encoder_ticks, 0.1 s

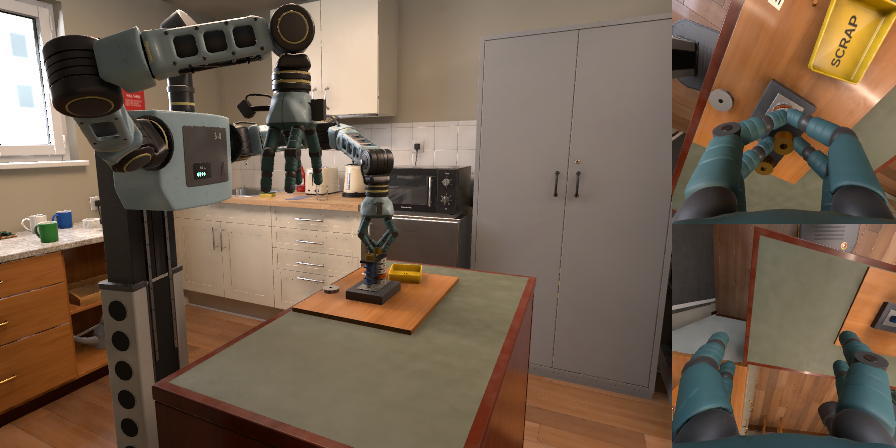R joints 127 59 -111 90 -72 101 119, 481 -338 1200, 0 0 -100, 0 100 0, 112, tips 19 -66 131, 19 66 131, -19 66 131, -19 -66 131. L joints 100 27 -113 83 -79 73 71, 529 122 991, 0 0 -100, 95 32 0, 0, tips 19 8 126, 19 -3 125, -19 -17 130, -19 16 130. Torso joints 775. Base. Camera 737 -995 1253, -27 95 -18, 96 27 -1
3497,2723,781,3072,1234,3200,3403,112,19,-66,131,19,66,131,-19,66,131,-19,-66,131,3183,2354,764,2990,1150,2878,2859,0,19,8,126,19,-3,125,-19,-17,130,-19,16,130,775,0,0,2048

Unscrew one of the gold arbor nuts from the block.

3497,2723,781,3072,1234,3200,3402,112,19,-66,131,19,66,131,-19,66,131,-19,-66,131,3199,2349,748,3012,1163,2869,3285,1,19,15,129,19,-11,128,-19,-9,127,-19,8,127,775,0,0,2048
